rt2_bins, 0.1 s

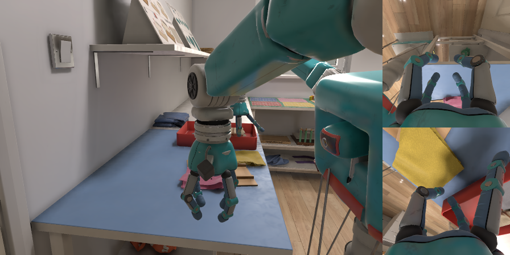R 349 -393 91, -6 1 -100, 6 -100 -1, 13, tips 0 -14 122, 93 0 111, 0 13 121, -93 0 112. L 424 225 120, -1 1 -100, 74 67 0, 43, tips 0 29 123, 28 0 123, 0 -28 123, -28 0 123. Base. Camera 405 646 371, 12 -96 -24, -99 -13 0

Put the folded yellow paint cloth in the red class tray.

0 125 131 119 127 130 128 255 128 133 125 126 128 130 128 121 124 129 128 130 128 128 128 128 128 128 166 128 128 128 128 128 128 128 128 128 128 128 128 128 128 128
